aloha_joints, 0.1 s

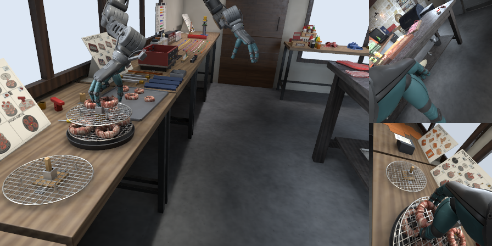R joints 19 32 12 61 -12 -83 83, 457 -683 1027, -1 1 -100, -25 -97 -1, 60, tips 15 9 124, 24 85 126, 6 84 125, -11 43 55. L joints 33 18 -53 94 8 -78 53, 562 44 1103, 0 0 -100, -100 0 0, 96, tips 15 12 123, 21 -106 124, 4 -106 125, -13 -107 122. Torso joints 638. Base. Camera 1245 -1207 1368, -58 70 -42, 75 66 5
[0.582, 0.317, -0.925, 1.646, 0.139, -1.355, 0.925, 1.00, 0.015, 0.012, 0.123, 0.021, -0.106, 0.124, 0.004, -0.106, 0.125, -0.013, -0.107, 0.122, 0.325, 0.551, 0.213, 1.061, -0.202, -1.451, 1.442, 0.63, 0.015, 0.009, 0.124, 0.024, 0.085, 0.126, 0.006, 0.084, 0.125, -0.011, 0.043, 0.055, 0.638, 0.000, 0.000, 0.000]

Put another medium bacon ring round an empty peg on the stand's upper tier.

[0.583, 0.316, -0.924, 1.645, 0.140, -1.355, 0.925, 1.00, 0.015, 0.012, 0.123, 0.021, -0.106, 0.124, 0.004, -0.106, 0.125, -0.013, -0.107, 0.122, 0.347, 0.556, 0.212, 0.975, -0.212, -1.379, 1.461, 0.47, 0.015, 0.023, 0.124, 0.023, 0.078, 0.125, 0.006, 0.077, 0.124, -0.010, 0.042, 0.056, 0.638, 0.000, 0.000, 0.000]
